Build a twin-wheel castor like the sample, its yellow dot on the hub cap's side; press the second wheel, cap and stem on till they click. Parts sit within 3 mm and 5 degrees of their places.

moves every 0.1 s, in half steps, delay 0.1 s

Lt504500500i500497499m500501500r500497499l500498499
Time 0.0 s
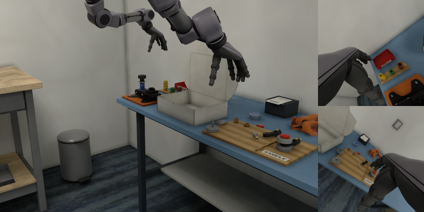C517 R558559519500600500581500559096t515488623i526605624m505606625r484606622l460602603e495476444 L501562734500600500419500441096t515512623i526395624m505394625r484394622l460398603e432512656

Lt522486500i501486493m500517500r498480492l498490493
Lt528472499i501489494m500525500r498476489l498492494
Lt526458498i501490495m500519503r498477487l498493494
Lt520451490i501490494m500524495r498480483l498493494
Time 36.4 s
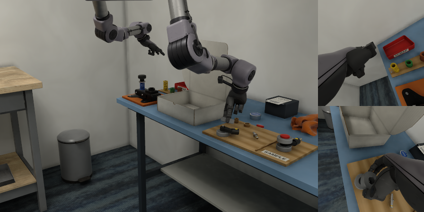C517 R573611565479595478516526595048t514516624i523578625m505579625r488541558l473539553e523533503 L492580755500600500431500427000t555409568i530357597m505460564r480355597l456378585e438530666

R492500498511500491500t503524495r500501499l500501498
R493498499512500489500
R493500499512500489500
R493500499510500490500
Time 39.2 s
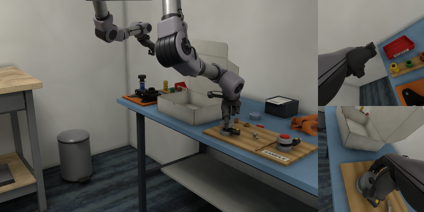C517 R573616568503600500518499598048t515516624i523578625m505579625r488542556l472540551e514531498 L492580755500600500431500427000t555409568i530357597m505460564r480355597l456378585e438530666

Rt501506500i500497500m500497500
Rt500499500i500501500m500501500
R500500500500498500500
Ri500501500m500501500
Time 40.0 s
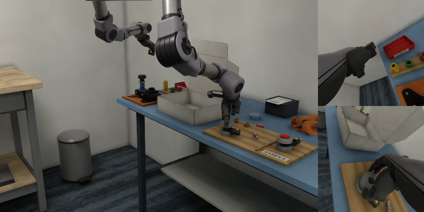C517 R573615568503600500518499598053t515513624i524581625m505582625r488542556l472540551e514531498 L492580755500600500431500427000t555409568i530357597m505460564r480355597l456378585e438530666

R496482480m500499500r500499504l500499504
R495490471m500499500r500498506l501498505
R495498466i500499500r500498507l501498506
R497506470t501500500r500499505l500499505
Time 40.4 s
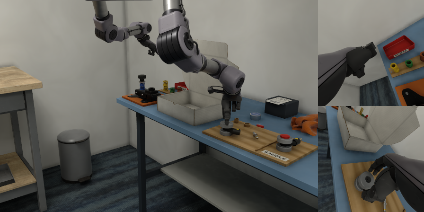C517 R573611564503600500518499598057t514511624i524583625m505583625r488541560l473538554e515526492 L492580755500600500431500427000t555409568i530357597m505460564r480355597l456378585e438530666

R497512479r500500504
R497516490r500500502
R498518497
R499520498i500501500
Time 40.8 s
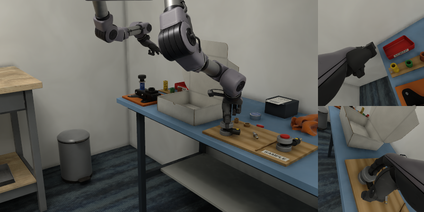C517 R572613560503600501518499598056t515511624i524582625m505582625r489540565l473537559e516524489 L492580755500600500431500427000t555409568i530357597m505460564r480355597l456378585e438530666

R498524497
R495526496
R495530496m500502501
Ri500503502
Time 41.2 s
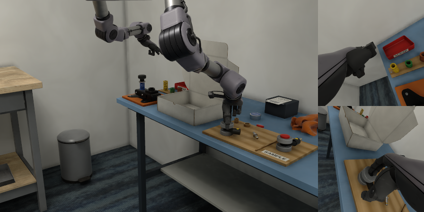C517 R573613561504600503518496598055t515511624i524580624m505581625r489540566l473538559e517524489 L492581755500600500431500427000t555409568i530357597m505460564r480355597l456378585e438530666

Ri500504502
R493524492i500505502m500504502
R493520492
R494516494i500505501m500504501
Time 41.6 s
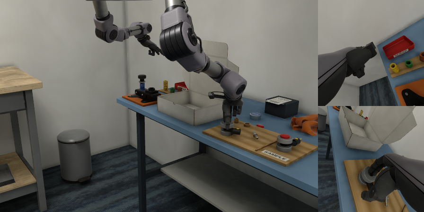C517 R573613561503600505517495598055t515511624i524581625m505581625r489540566l473538559e517524489 L492581755500600500431500427000t555409568i530357597m505460564r480355597l456378585e438530666

R495512496i500504501
R495510496
R495506496
R495500498
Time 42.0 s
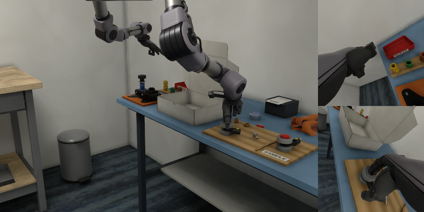C517 R573613560503600503518496598058t515511624i524584626m505584626r489540566l473538559e517524488 L492581755500600500431500427000t555409568i530357597m505460564r480355597l456378585e438530666

R497498499m500499500
R498498501i500499500m500498500
R500498500m500497500
Ri500497499
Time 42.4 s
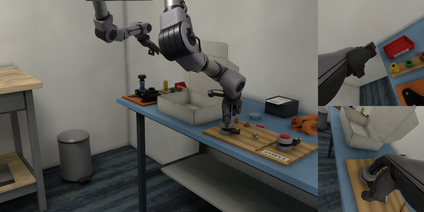C517 R572613560503600501518499598059t515511624i524585626m505584626r489540566l473538559e516524488 L492580755500600500431500427000t555409568i530357597m505460564r480355597l456378585e438530666

Rm500499499
R501496502t500501500i500501499m500498499
R505480504t500505500i500499500m500495500
R514466508498498501500i500496500m500495500
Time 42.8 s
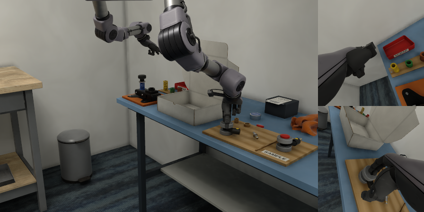C517 R572612560503600500518499598056t515511624i524583625m505582625r489540566l473538559e516524488 L492580755500600500431500427000t555409568i530357597m505460564r480355597l456378585e438530666

R540474526495498503500t500505500i499495500m500496500
R566490548493498504500i500495500
R583500564491498505500t500504499i500498500m500497499
R587506566490496506500t501516497i499493499m500491498r500500498l500500498
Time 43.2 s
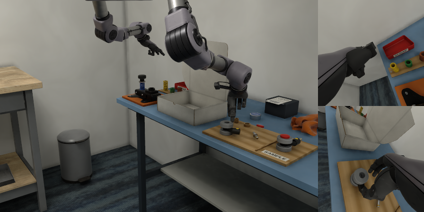C517 R580607565501600497516502599046t515516624i523579625m505577625r489540566l473538559e523526492 L492581755500600500431500427000t555409568i530357597m505460564r480355597l456378585e438530666

R589508565488496507500t500501500i500499500m500499500r500500501l500500501
R592510568490496506500t499496501m500503501r500500501l500500501
R591508566490496506500
R588510563490496506500
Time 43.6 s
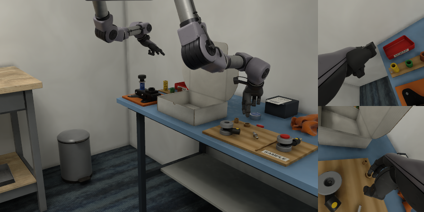C517 R599609579497599490513511599039t515521624i523576625m505574625r489540566l473537559e537536515 L492580755500600500431500427000t555409568i530357597m505460564r480355597l456378585e438530666

R577512556491498505500t500499500
R558516543492498502500
R532524525
R512528509
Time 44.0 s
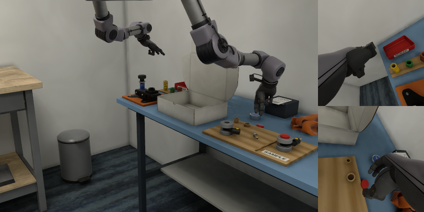C517 R615612591492598483510518598044t515517624i523576625m505577625r489540566l473538560e552535539 L492580755500600500431500427000t555409568i530357597m505460564r480355597l456378585e438530666

R501520497500500500500
hold
hold
hold
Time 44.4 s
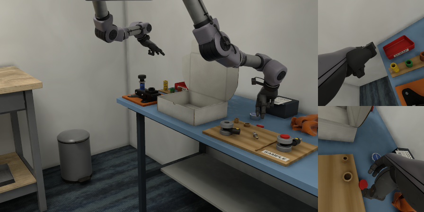C517 R617616592492598482510519598044t515517624i523576625m505577625r489540566l473538560e554534544 L492580755500600500431500427000t555409568i530357597m505460564r480355597l456378585e438530666

R499518498
R498536497
R496540497
R499536498499502498500
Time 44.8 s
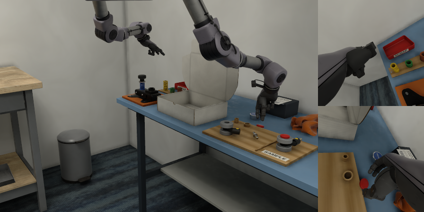C517 R617620592492598482510519598044t515517624i523576625m505577625r489540566l473538560e554534546 L492580755500600500431500427000t555409568i530357597m505460564r480355597l456378585e438530666

R501532497
R499526498500500500500
hold
R500504500
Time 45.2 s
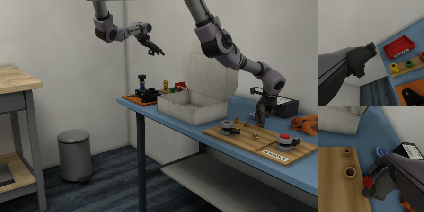C517 R616627591492598482511519598044t515517624i523576625m505577625r489540566l473538560e557532550 L492580755500600500431500427000t555409568i530357597m505460564r480355597l456378585e438530666

hold
hold
Rt500502500i500499500m500498500
R500500500500502500500t500505500i500495500m500495500
Rt500505500
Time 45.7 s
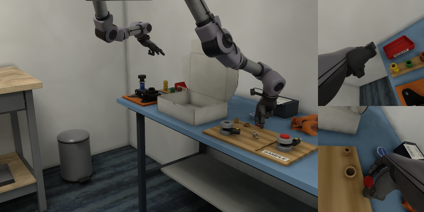C517 R616627591493598482511519598044t515518624i523576625m505576625r489540566l473538560e557532551 L492580755500600500431500427000t555409568i530357597m505460564r480355597l456378585e438530666

R500500500500500500500t500505500i500496500m500495500
Rt500506500i500496500m500495500
Ri500496500m500495500
Rt500506499i500496500m500495500
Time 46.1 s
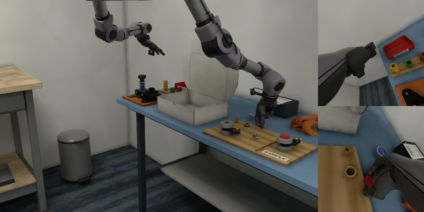C517 R616627591492598482511519598036t515520625i523571625m505570625r489540566l473538560e557532550 L492580755500600500431500427000t555409568i530357597m505460564r480355597l456378585e438530666

R499498503t500508499i500496500m500501500
R496482500i500495500m500501500
R490462494502498499500t500501500i500501500m500499500
R469456481504498495500t501503499i500498499m500496499r500500499l500500499
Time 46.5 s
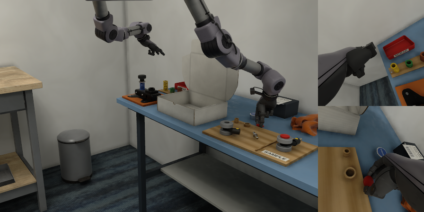C517 R616625591493598482511519598028t515525624i522568626m505568625r489540566l473538560e556533549 L492580755500600500431500427000t555409568i530357597m505460564r480355597l456378585e438530666

R445460471505500493500t501508498i500495498m500494498r500500497l500500498
R423466460508502489500t501512497i499493498m500494498l500500497
R412468457509500488500r500500497
R409470455510500490500r500500497l500500498
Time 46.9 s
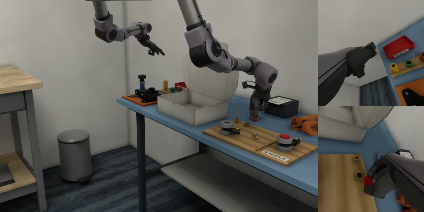C517 R606616586499599485512515598026t515525624i522567625m505566625r489540564l473538558e541538529 L492580755500600500431500427000t555409568i530357597m505460564r480355597l456378585e438530666

R408468453509500488500l500500498
R408470453509500488500r500500497l500500498
R410472456511500487500r500501497l500500498
R421478461510500490500
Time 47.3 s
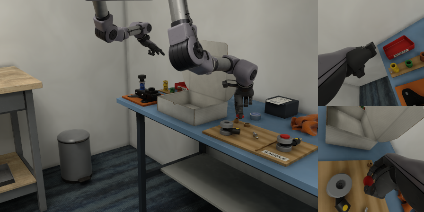C517 R587609576508599492513507599026t515526624i522567625m505566625r489540561l473538555e523535507 L492580755500600500431500427000t555409568i530357597m505460564r480355597l456378585e438530666

R440488469507500492500t501510498r500501497l500501498
R465504483
R484516493502500499500
R496514497r500501499l500501498
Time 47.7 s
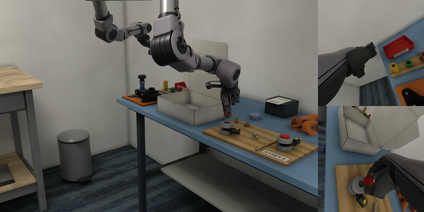C517 R574607570514599497513501599026t515525624i522567625m505566625r488541557l473538553e510530496 L492580755500600500431500427000t555409568i530357597m505460564r480355597l456378585e438530666

hold
hold
hold
R501510502497500499500
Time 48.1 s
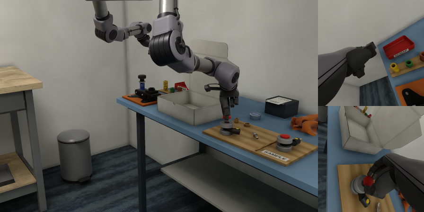C517 R573608570514599498513500599026t515525624i522567625m505566625r488542556l472539551e510530497 L492580755500600500431500427000t555409568i530357597m505460564r480355597l456378585e438530666

R502518503496500500500
R501520502
R500514500
R500510500
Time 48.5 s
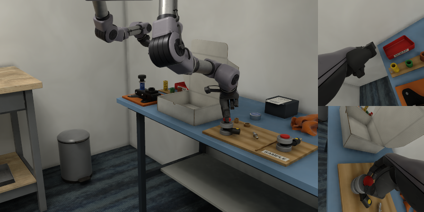C517 R574611570514599496513502599026t515525624i522567625m505566625r488542556l472539551e509531499 L492580755500600500431500427000t555409568i530357597m505460564r480355597l456378585e438530666

hold
hold
hold
Rt501508498i500497499m500496499l500501500
Rt500503500i500499500m500499500
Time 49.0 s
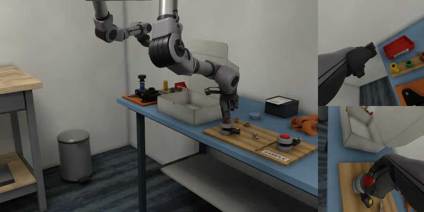C517 R574612570514599496513502599026t515525624i522566625m505566625r488542556l472539551e509532500 L492580755500600500431500427000t555409568i530357597m505460564r480355597l456378585e438530666

Rt500499500i500501500m500501500l500499500
R499498498l500499500
R500488496i500501500m500501500
R499480494t500499500i500501500m500501500
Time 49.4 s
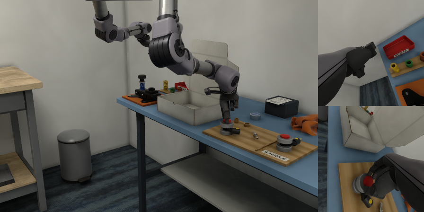C517 R574612570514599496513502599029t514523624i522567625m505567625r488542556l473539551e509532500 L492580755500600500431500427000t555409568i530357597m505460564r480355597l456378585e438530666

R498484480t500497500i500504500m500504500r500499502l500500501
R495494471t500495500i501506500m500507500r500499505l500499504
R496502468r500498506l500498505
R496508477i500504501m500504500r500498506l500499505
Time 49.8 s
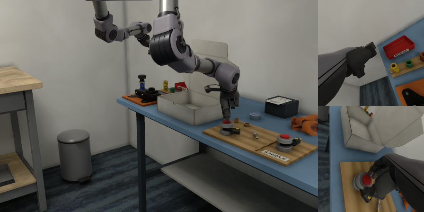C517 R573609566514599496513502599035t514521624i523571625m505571625r488542558l473539552e510528495 L492580755500600500431500427000t555409568i530357597m505460564r480355597l456378585e438530666

R498514488r500499505l500500504
R498516497l500500503
R500520496r500500502l500500502
R500524496496500500500
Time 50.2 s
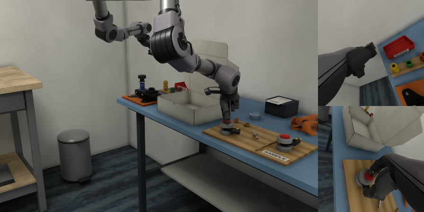C517 R573610563514599497513501599040t514519624i523573625m505575625r489540565l473538558e511527492 L492580755500600500431500427000t555409568i530357597m505460564r480355597l456378585e438530666

R499526494i500503501r500500501
R498528492i500505501
R499528489i501506502
Ri501507502
